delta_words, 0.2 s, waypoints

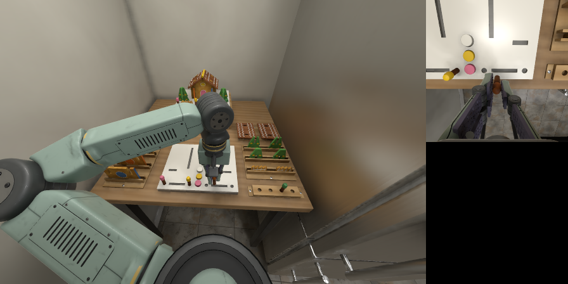R 5 409 270, 1 100 0, 100 -1 -4, 13. Base. Head 0 43. Camera 504, 0 68 73, 100 0 0

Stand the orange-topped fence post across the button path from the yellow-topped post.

R left 29 down 16 away 2 tipleft 1 close 4 B500500500
